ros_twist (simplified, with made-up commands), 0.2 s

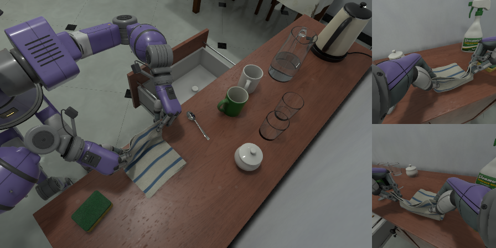R 452 194 922, -2 60 -80, 99 11 6, 0, tips 15 37 125, 16 52 126, 7 45 63, -10 43 56. L 444 329 923, 8 -48 -87, -100 1 -9, 0, tips 15 -38 125, 20 -51 126, 7 -45 63, -10 -43 56. Camera 728 101 1545, -32 41 -85, 70 71 8

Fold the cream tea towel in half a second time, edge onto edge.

right_twist: {linear: {x: 0.045, y: -0.006, z: 0.006}, angular: {x: 0.07, y: 0.11, z: 0.04}}
right_gripper: {position: 0.000}
right_thumb: {thumb_x: 0.000, thumb_y: 0.000, thumb_z: 0.000}
right_index: {index_x: 0.000, index_y: 0.000, index_z: 0.000}
right_middle: {middle_x: 0.000, middle_y: 0.000, middle_z: 0.000}
right_ring: {ring_x: 0.000, ring_y: 0.000, ring_z: 0.000}
left_twist: {linear: {x: 0.048, y: 0.002, z: 0.002}, angular: {x: -0.10, y: 0.12, z: 0.01}}
left_gripper: {position: 0.000}
left_thumb: {thumb_x: 0.000, thumb_y: 0.000, thumb_z: 0.000}
left_index: {index_x: 0.000, index_y: 0.000, index_z: 0.000}
left_middle: {middle_x: 0.000, middle_y: 0.000, middle_z: 0.000}
left_ring: {ring_x: 0.000, ring_y: 0.000, ring_z: 0.000}
